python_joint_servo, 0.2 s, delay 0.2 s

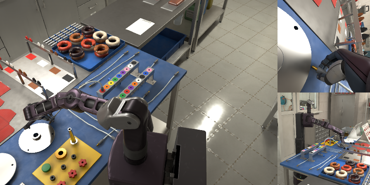R joints 79 26 -118 40 71 -72 68, 584 -356 25, -42 -18 -89, 62 -77 -13, 10, tips 13 28 104, 20 51 105, 6 51 105, -9 34 52, -18 33 47. Torso joints 754. Base. Camera -18 334 1077, 12 -67 -73, -98 -18 0
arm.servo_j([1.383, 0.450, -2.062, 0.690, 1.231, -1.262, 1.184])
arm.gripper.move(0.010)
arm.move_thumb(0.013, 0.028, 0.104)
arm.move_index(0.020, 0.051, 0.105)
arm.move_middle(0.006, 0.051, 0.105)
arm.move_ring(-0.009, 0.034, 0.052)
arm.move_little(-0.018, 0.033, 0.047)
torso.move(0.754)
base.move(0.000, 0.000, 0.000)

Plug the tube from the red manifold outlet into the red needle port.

arm.servo_j([1.393, 0.458, -2.062, 0.707, 1.229, -1.270, 1.188])
arm.gripper.move(0.000)
arm.move_thumb(0.016, 0.051, 0.094)
arm.move_index(0.018, 0.039, 0.101)
arm.move_middle(0.005, 0.039, 0.100)
arm.move_ring(-0.009, 0.034, 0.049)
arm.move_little(-0.017, 0.035, 0.044)
